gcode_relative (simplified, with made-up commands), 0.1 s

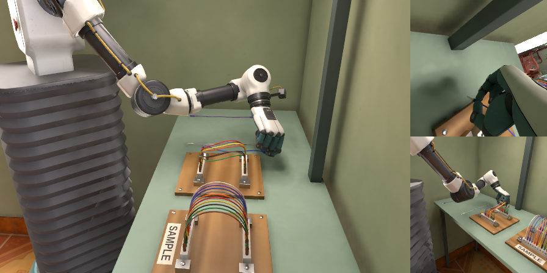R 397 -542 34, -26 1 -97, -8 -100 1, 0, tips 18 37 106, 19 51 108, 6 45 62, -10 42 56, -22 41 51. Base. Camera -227 -1154 513, 51 74 -44, 82 -57 -1

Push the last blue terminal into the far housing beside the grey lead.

G91 G1 X-2.4 Y0.5 Z4.7 A-1.9 B2.4 C2.9 S0.0
